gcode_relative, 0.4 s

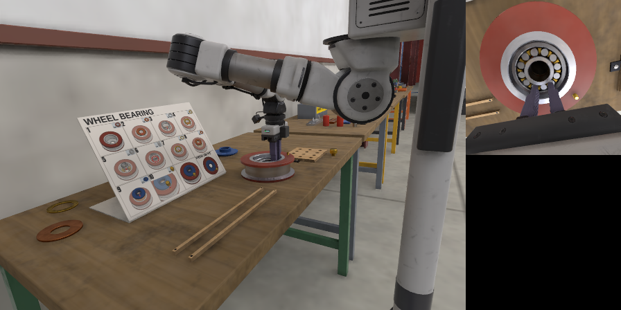R 537 -230 61, 1 -1 -100, 0 -100 1, 19. Base. Camera 127 597 324, 56 -79 -25, -82 -56 -7

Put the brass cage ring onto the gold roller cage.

G91 G1 X-8.2 Y6.7 Z32.7
